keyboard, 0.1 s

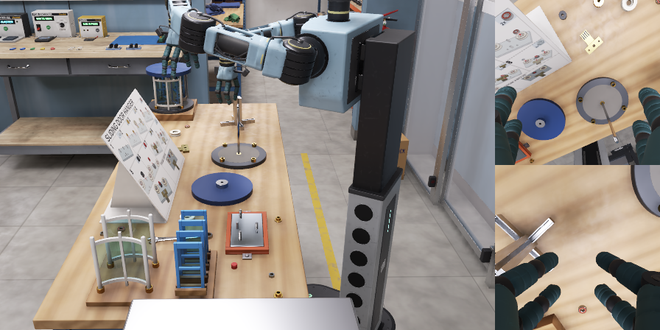R -81 608 1852, 0 100 0, -41 0 -91, 35, tips 19 -26 131, 19 25 131, -19 25 131, -19 -25 131. L -224 427 1621, 0 100 0, 51 0 86, 112, tips 19 66 131, 19 -66 131, -19 -66 131, -19 66 131. Base. Camera 755, 0 44 90, 100 1 0

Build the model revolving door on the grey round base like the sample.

R> d3 r3 w12 e1
